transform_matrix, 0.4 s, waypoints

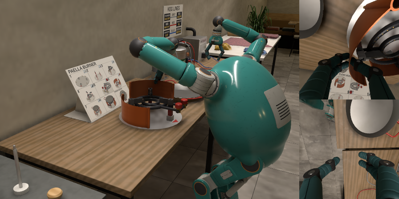R 379 -359 237, 3 2 -100, 95 31 4, 45, tips 0 -32 146, 12 31 146, -12 31 147. L 458 125 158, 29 20 -94, -54 84 1, 0, tips 0 7 144, 12 -6 146, -12 -6 145. Base. Camera -632 1361 650, 64 -69 -34, -73 -68 1
right matrix: -0.306 0.952 0.031 0.379 0.952 0.306 0.021 -0.359 0.010 0.036 -0.999 0.237; gripper: 0.045; thumb: 0.000 -0.032 0.146; index: 0.012 0.031 0.146; middle: -0.012 0.031 0.147
left matrix: -0.788 -0.543 0.291 0.458 -0.505 0.840 0.198 0.125 -0.352 0.009 -0.936 0.158; gripper: 0.000; thumb: 0.000 0.007 0.144; index: 0.012 -0.006 0.146; middle: -0.012 -0.006 0.145
base: 0.000 0.000 0.000

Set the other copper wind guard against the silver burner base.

right gripper: 0.046; middle: -0.012 0.032 0.147
left matrix: -0.788 -0.544 0.290 0.458 -0.506 0.839 0.200 0.125 -0.352 0.011 -0.936 0.155; thumb: 0.000 -0.020 0.126; index: 0.012 0.018 0.133; middle: -0.012 0.016 0.133
